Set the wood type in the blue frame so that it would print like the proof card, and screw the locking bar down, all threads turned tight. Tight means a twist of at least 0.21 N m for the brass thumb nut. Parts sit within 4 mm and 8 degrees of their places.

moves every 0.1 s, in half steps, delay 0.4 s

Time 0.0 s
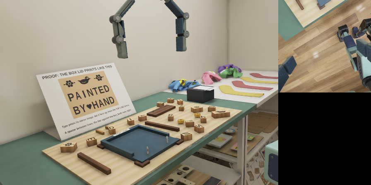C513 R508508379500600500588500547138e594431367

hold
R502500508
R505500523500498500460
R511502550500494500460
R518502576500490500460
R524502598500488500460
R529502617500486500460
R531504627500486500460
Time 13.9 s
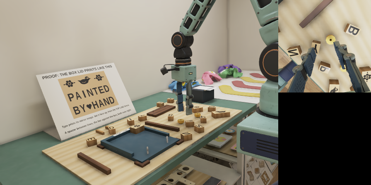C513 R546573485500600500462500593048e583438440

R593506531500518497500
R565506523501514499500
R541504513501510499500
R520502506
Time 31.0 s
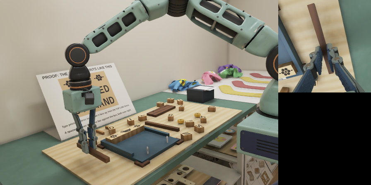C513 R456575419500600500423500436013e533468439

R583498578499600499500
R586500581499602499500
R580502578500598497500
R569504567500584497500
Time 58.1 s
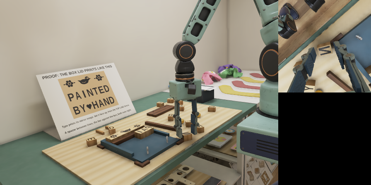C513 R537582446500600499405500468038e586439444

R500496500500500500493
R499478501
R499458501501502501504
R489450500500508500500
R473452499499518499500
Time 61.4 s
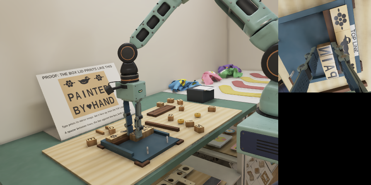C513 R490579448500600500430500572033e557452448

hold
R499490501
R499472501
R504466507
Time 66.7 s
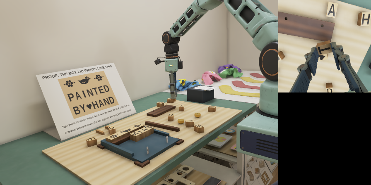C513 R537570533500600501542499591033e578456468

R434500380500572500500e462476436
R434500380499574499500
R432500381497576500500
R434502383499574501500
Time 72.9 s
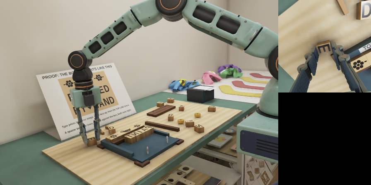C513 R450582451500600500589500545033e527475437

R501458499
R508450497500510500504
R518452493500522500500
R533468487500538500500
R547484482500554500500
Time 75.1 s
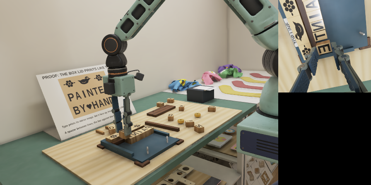C513 R481571438500600500570500428033e548448420

R501518504
R499514504
hold
hold
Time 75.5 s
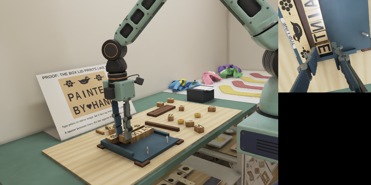C513 R481577439500600500570500428033e545450421

hold
R500500500500500500510
R500500500500500500504
R500498500
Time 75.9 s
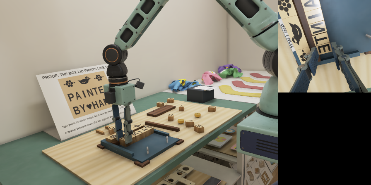C513 R481579439500600500570500428033e544451422

R500482500
R499468504500502500500
R493468518500508500500
R484480541500516500511
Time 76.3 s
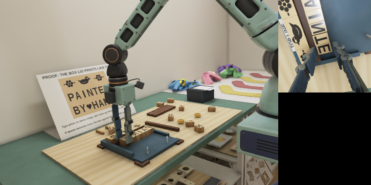C513 R481579439500600500570500428038e544451422

R467490578500528500500
R456498606500538500500
R452508622500542500500
R455512616500542500500
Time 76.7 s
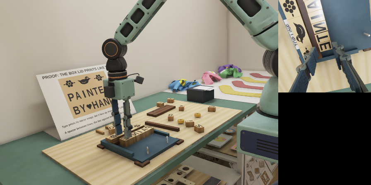C513 R480574441500600500568500427037e546450422

R465512589501532501500
R476510555501520501500
R490506527501510501500
hold
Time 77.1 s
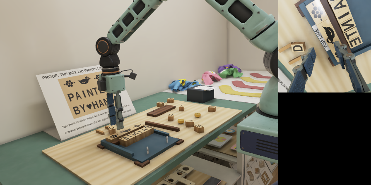C513 R471573465501600499543499410048e536461432

hold
hold
R496516501
R493530504500498500500
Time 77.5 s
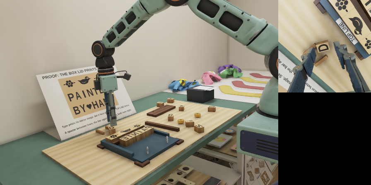C513 R467575476501600499531499405048e533466436

R494534503
R499526501500498500480
R500514500
hold
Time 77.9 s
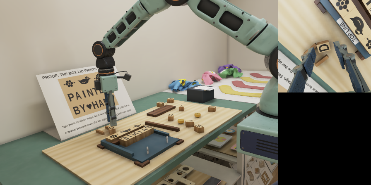C513 R466576476500600500531500405048e533466436

hold
hold
hold
R500496500500500500493
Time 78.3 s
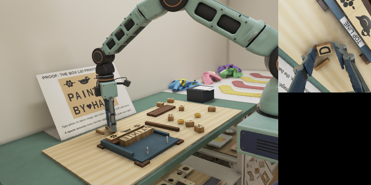C513 R466582476500600500532500405037e531469437

R500478500
R500458500500498500504
R501450496500488500500
R503454489500474500500
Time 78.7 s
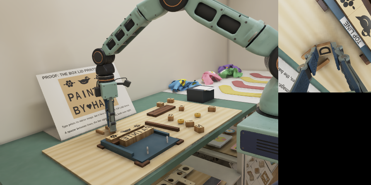C513 R466582476500600500532500405033e531469437

R506470480500452500500
R507486473500432500500
R509496463500414500500e523482509
R510496459500402500500
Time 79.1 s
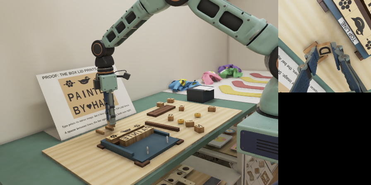C513 R466574475500600500538500408033e533466436

R513494459500396500500
R513498459499394499500
R511498458499394499500
R511498458500396500500
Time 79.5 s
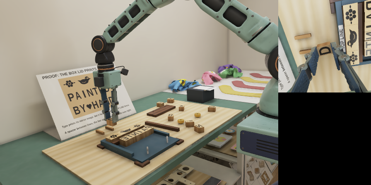C513 R468571469500600500581500442033e538461436

R511498458500396500500
R511500458500394500500
R510502459499396499500
R511500458499394499500
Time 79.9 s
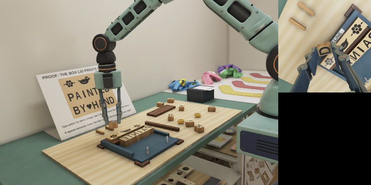C513 R470570460500600500599500517033e543457437

R511502458500394500500e514496517
R511502458500396500500e514496517
R511504458500394500500e510498516
R510504459500398500500e508502514
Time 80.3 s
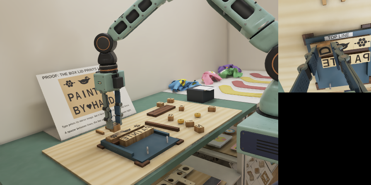C513 R472570450500600499556500583033e546455439

R510504462500408500500e506504514
R509504466500422500500
R506504477500444500500
R504504487499464499500
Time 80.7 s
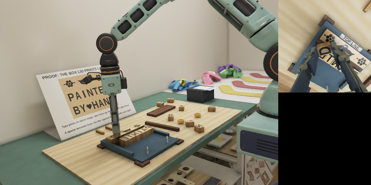C513 R475570441500600500480500598033e549454442

R503502494499482499500
hold
hold
hold
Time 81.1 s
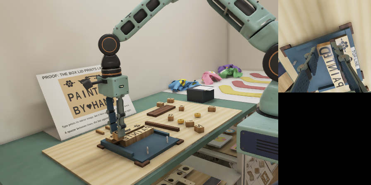C513 R477571435500600500432500573033e550455444

R500512503501500501500
R501524504501498501500
R501520504
R503512506
R504512504
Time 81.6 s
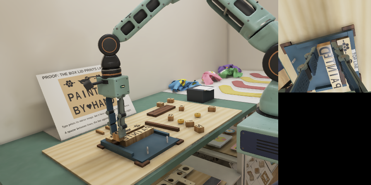C513 R477572435500600500430500572033e550455445

R501518501
R500518500
R499516501
hold
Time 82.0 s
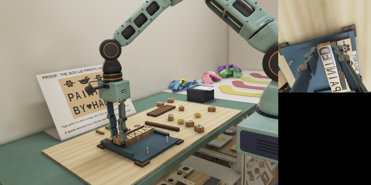C513 R477576436500600500430500571033e549456446

hold
hold
R500500500500500500510
R500502500500500500504
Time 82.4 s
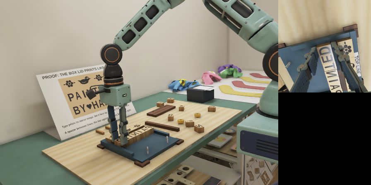C513 R477579436500600500430500571033e547458446

hold
R500500500
hold
hold
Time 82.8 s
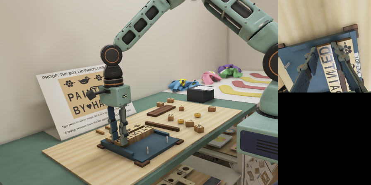C513 R477579436500600500430500571039e547458446

R500490500
R500472500
R506466506500506500500
R517474517500518500500
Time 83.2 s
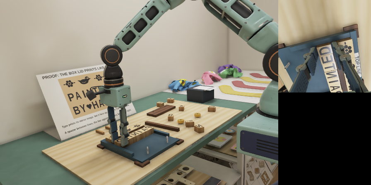C513 R477579436500600500430500571037e547458446

R534486534500534500491
R554494554499554499500
R573498571499574499500
R588500585500588500500
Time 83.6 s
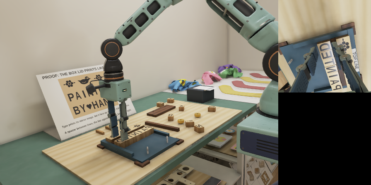C513 R479574437500600500434500575037e551454445

R597502592500596500500
R597504592499596499500
R593508591499592499500
R579508576500580500500
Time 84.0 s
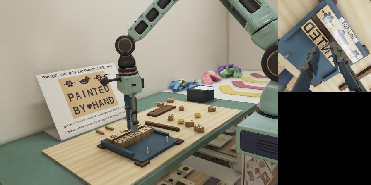C513 R494573452500600500482500598028e562447444

R562508559501562499500
R542508542501544499500
R525506523500524497500
hold
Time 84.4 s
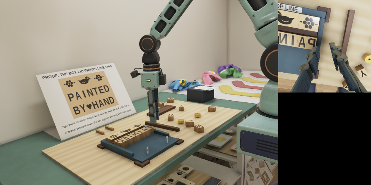C513 R514574470499600499547501588028e571443443

hold
hold
R500528503500500500500e491512520
R500552506e482522532
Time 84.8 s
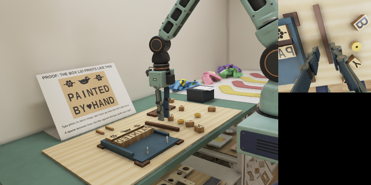C513 R520575476500600499566500575028e572443444

R501550504e480522525
R500530500501500501481e486512514
R500514500e494506506
R500506500
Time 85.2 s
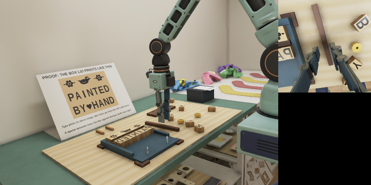C513 R520579476500600500566500576028e572444445

hold
hold
hold
R500496500500500500495
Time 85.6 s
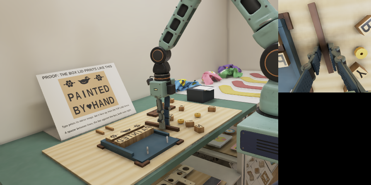C513 R521585477500600500566500576014e568447450

R500484500
R500470500
R500458500
R499456499500498500500
R496466493499490499500
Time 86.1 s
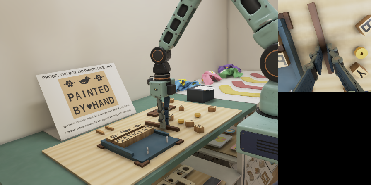C513 R521585477500600500566500576013e569447449

R489478483499476499500
R477486466500454500500
R469492449500436500500
R462496436500420500500
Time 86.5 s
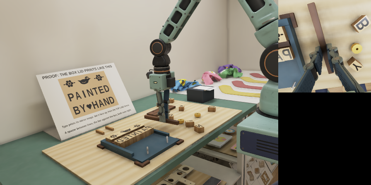C513 R520577477499600500565500576013e572444445

R455498426500406500500
R453500422500402500500
R455502424500404500500
R459504433499416501500
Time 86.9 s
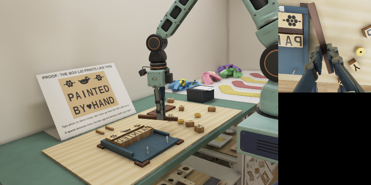C513 R515573468500600500531500595013e572443443

R465506442499426501500
R476506459499446501500
R484506473499466501500
R493504487500486500500
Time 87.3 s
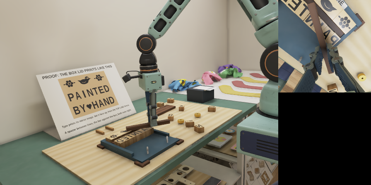C513 R505573452500600500460500592013e568444443

R499500496500496500500
R500500500
Re501502507
hold
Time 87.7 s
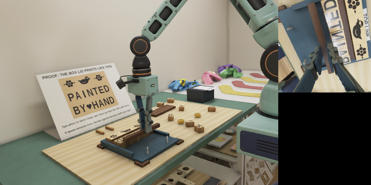C513 R500575444500600500430500572013e565446445

hold
R503512503504500496500
R504524504508500492500
R501524501507500493500
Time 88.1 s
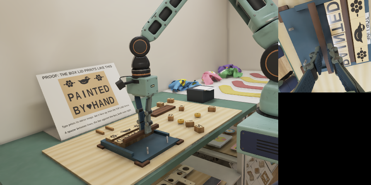C513 R500575444500600500430500571013e565446445

R497516497
R499514499499500504500
R500514500496500507500
R503512503494500506500
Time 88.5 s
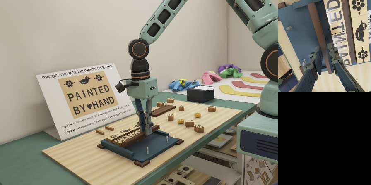C513 R501578444504600503430501571013e561448445

R501510501496500504500
R500506500497500503500
hold
R500500500
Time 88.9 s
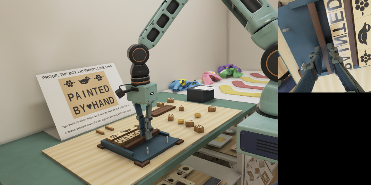C513 R500581444501600502430500571013e561449447

hold
R500500500500500500510
R500500500500500500505
hold
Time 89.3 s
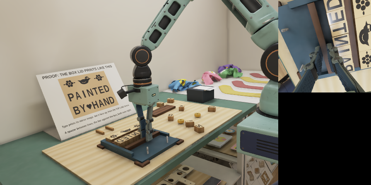C513 R501582444500600500430500571013e561449447

hold
R500498500
R500486500
R501472496
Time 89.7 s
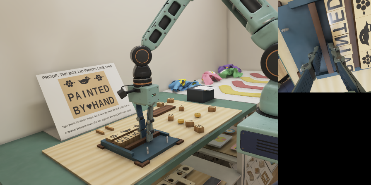C513 R501582444500600500430500571018e561449447

R509476475
R514492455
R513506456
R510514473
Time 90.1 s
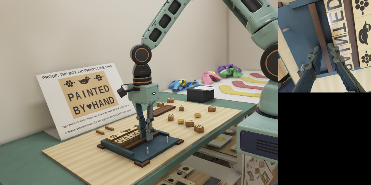C513 R501579444500600500430500571018e563448446

R504520487
R497518500
R487512513
R480504523
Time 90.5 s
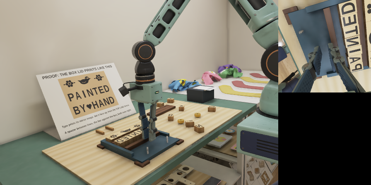C513 R503580436500600500430500571018e563446442

R482500518
R489500511
hold
R499500501
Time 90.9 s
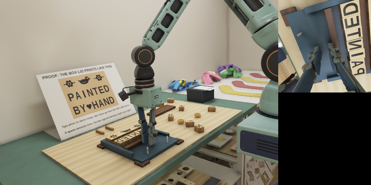C513 R501582438500600500430500571018e560448444

hold
hold
R501496499
R503490497
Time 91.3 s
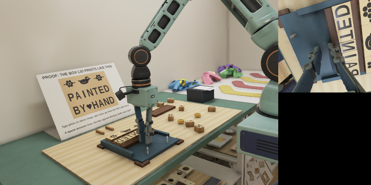C513 R499582439500600500430500571018e560449445

R503472497
R503458500
R507462513500506500500
R514474528499514499530
R525486554499526499500
R537494576500534500500
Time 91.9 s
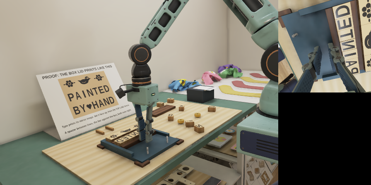C513 R500578439500600500430500571018e563446443

R547498595500544500500
R554498608500550500500
R556502610500552500500
R556504610500552500500e530506530
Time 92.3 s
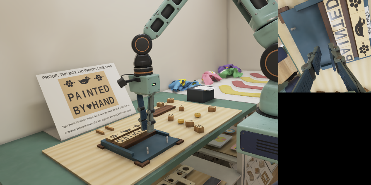C513 R504573447500600500441500581031e570444444

R556504613501554499500
R556506610501552499500
R551506599501546499500
R542508582501538499500
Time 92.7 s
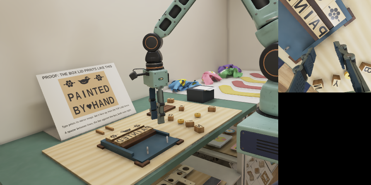C513 R516573470500600499475500597048e577444449

R530508561501528499500
R518506538501518501500
R508502517
R501500504501502499500
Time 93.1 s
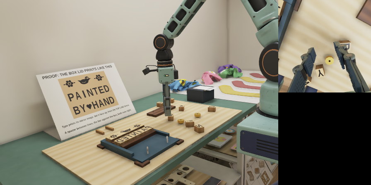C513 R526574490500600499507501600048e580446453

hold
R500500500
hold
hold
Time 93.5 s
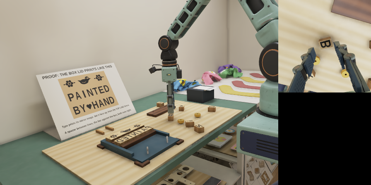C513 R531575500499600499523501597048e581447457

R499516504
R499532507
R499536504
R499526501500500500480
